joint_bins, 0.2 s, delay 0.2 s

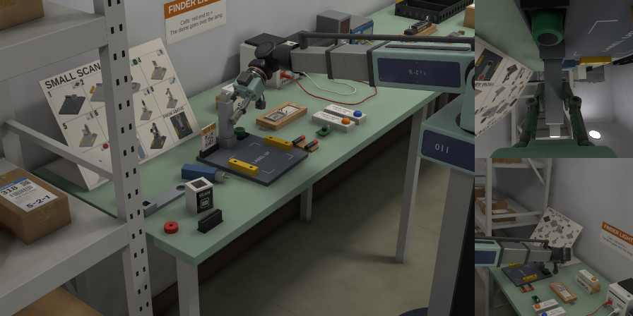R joints 92 79 113 109 60 -89 78, 224 -658 101, 87 5 -49, -6 100 0, 29. Torso joints 654. Base. Camera 1519 478 926, -66 -57 -49, -64 76 -1

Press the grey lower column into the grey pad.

128 125 129 129 128 130 125 1 128 128 128 128
